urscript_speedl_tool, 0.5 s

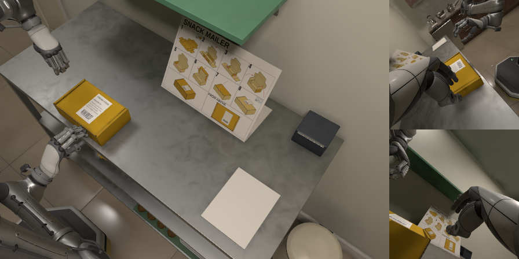R -370 877 516, 66 31 69, 21 -95 23, 43, tips 14 22 134, 25 80 136, 6 81 135, -11 81 132. L -510 849 794, -3 100 -4, -76 0 65, 33, tips 15 -26 134, 25 -75 136, 6 -75 136, -11 -76 132. Base. Camera 1872, 0 85 53, 100 0 0

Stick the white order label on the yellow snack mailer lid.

halt
